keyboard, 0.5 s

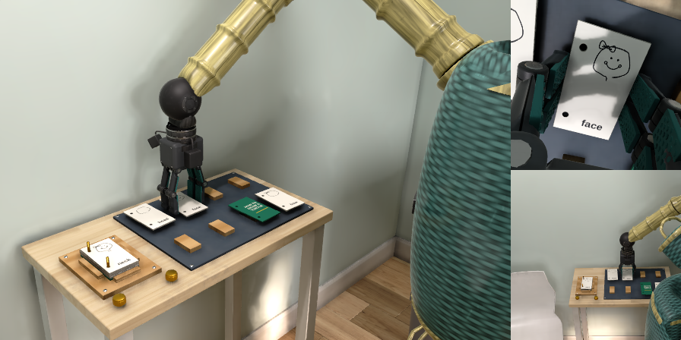R -147 527 1025, 0 100 0, 72 0 70, 59. Camera 551, 1 40 92, 100 -3 0

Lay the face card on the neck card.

> a12 r39 s26 x9
